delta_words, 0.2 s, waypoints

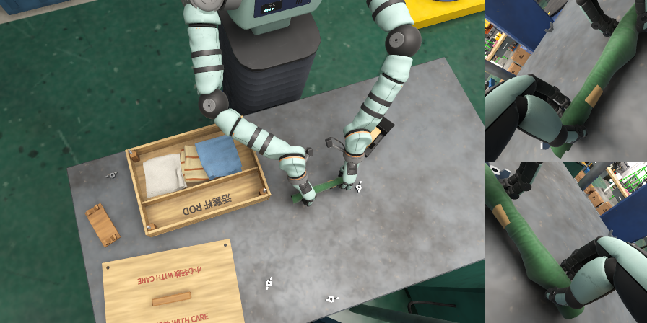R 221 1212 272, 0 100 0, 54 0 -84, 19, tips 14 19 105, 18 51 106, 3 49 106. L 353 1212 325, 0 100 0, -5 0 100, 19, tips 15 -20 105, 18 -53 105, 3 -49 107. Base. Camera 2091, 1 95 31, 100 -1 0

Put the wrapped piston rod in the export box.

R up 13 away 1 tipaway 0 close 15t500516496i500491497m501495498 L up 12 away 1 close 15t500480495i499511497m501509496 B500500500
